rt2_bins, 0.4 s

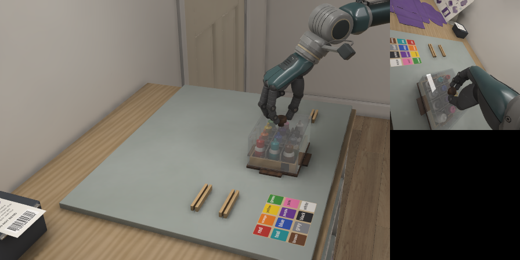R 425 -213 121, 2 1 -100, 78 62 2, 19, tips 15 29 124, 24 63 125, 6 63 125, -10 43 56, -22 42 51. Base. Camera 222 691 596, 37 -79 -48, -92 -40 -5

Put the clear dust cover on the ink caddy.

0 128 128 130 128 128 128 136 128 117 128 128 139 128 128 139 128 128 127 133 127 128 131 128 128 128
